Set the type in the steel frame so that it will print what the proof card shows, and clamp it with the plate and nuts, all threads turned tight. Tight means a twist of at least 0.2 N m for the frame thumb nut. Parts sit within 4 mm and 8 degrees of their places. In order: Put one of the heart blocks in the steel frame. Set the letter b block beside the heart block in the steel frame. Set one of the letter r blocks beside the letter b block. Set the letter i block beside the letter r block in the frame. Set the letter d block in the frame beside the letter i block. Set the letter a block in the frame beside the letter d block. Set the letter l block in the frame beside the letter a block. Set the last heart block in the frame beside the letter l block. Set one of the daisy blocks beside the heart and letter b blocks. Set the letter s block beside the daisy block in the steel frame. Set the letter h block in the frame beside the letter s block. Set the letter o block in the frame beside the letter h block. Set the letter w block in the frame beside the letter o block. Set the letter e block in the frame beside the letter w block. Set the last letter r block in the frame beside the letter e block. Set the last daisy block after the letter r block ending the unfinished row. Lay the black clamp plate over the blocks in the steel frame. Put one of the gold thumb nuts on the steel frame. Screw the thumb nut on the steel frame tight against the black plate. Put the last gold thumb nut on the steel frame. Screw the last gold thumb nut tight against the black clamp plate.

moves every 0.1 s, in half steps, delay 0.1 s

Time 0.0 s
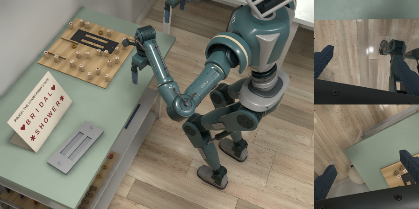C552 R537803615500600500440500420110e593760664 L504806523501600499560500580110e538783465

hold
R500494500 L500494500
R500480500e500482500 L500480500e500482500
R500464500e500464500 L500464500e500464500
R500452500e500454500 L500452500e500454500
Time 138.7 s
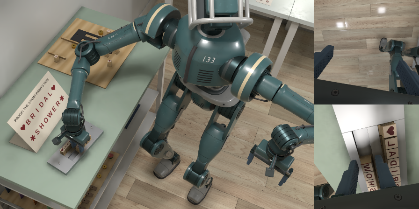C552 R439857464500600500415500552030e445792539 L608793407501600501421500562110e667770439

R499454560500508500500
R497470590502518501500
R500488612502528501500
R499498623502538501500
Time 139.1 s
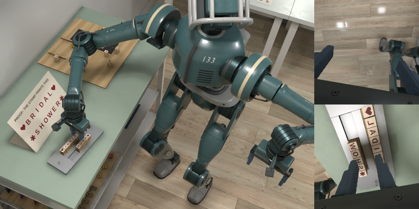C552 R438848475499600500418499557030e442788551 L608793407500600501421500562110e667770439

R496502623502542501500
R491502621502544501500
R486502621502544501500
R480500620501544503500
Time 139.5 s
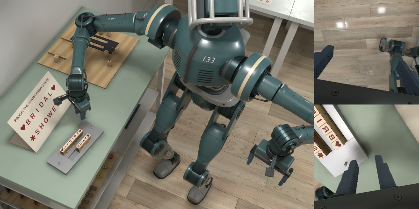C552 R437848501497600501438498579030e442784576 L608793407500600501421500562110e667770439

R472500618501544503500
R464500616499544502500
R458500613499542502500
R451500610501542503500
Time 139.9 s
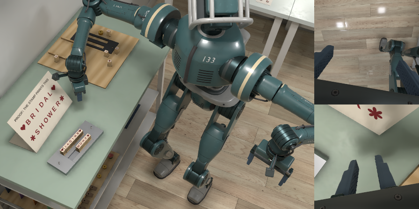C552 R431848527496600502467497594030e449772597 L608793407500600501421500562110e667770439

R445500609500544504500
R441500609500544504500
R440500606498544504500
R439500604498544504500
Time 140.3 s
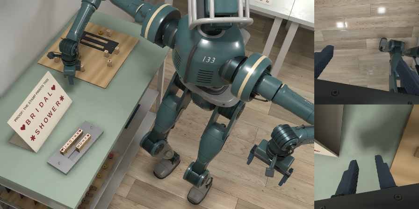C552 R420848550494600503499497600030e457761609 L608793407500600501421500562110e667770439

R438500605500542504500e521484520
R438502605500542504500
R437506603498540504500
R441512600498532504500
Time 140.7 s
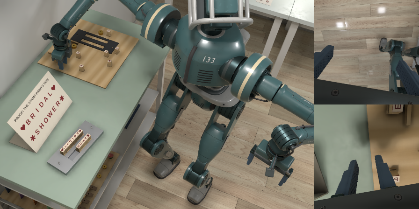C552 R406848573492600504531498595030e462757613 L608793407500600501421500562110e667770439

R446514589498520504500
R459512569501510503500
R473508545502504501500
R487504521
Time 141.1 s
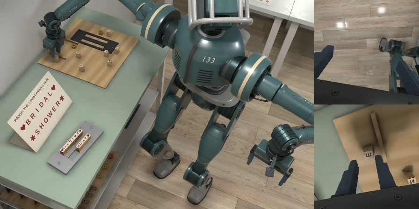C552 R395851592491600504547500589030e461758612 L608793407500600501421500562110e667770439

hold
hold
R503508495
R505518489
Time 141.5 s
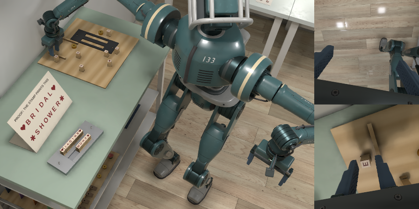C552 R393851594491600505547500588030e461758612 L608793407500600501421500562110e667770439

R503526490
R499528497
R497528501
R497522501499500502470
